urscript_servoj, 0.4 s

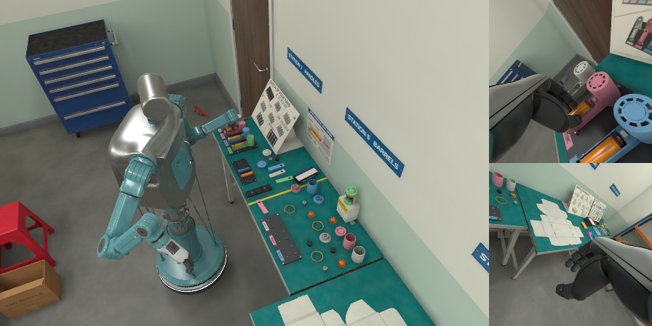R joints -21 50 63 132 59 -101 23, 287 -521 330, 1 0 -100, 91 -42 1, 38, tips 15 20 125, 21 73 125, 4 73 125. L joints -3 13 36 103 -27 -98 77, 226 591 65, -3 8 -100, 45 -89 -8, 12, tips 16 -33 124, 21 -60 125, 4 -60 125. Torso joints 397. Base. Camera 712 -1126 1536, -17 68 -71, 98 17 -7
servoj([-0.3749, 0.8690, 1.0975, 2.3058, 1.0271, -1.7637, 0.3968]) # right
rq_move(154) # right
set_thumb([0.015, 0.020, 0.125]) # right
set_index([0.021, 0.073, 0.125]) # right
set_middle([0.004, 0.073, 0.125]) # right
servoj([-0.0466, 0.2350, 0.6207, 1.7925, -0.4699, -1.7126, 1.3486]) # left
rq_move(223) # left
set_thumb([0.016, -0.033, 0.124]) # left
set_index([0.021, -0.060, 0.125]) # left
set_middle([0.004, -0.060, 0.125]) # left
set_torso([0.397])
set_base([0.000, 0.000, 0.0000])

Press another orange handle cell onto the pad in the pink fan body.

servoj([-0.0292, 0.2427, 0.6362, 1.7390, -0.4783, -1.6968, 1.3763]) # left
rq_move(255) # left
set_thumb([0.017, -0.047, 0.119]) # left
set_index([0.021, -0.052, 0.122]) # left
set_middle([0.004, -0.055, 0.123]) # left
set_base([0.000, 0.000, -0.0001])
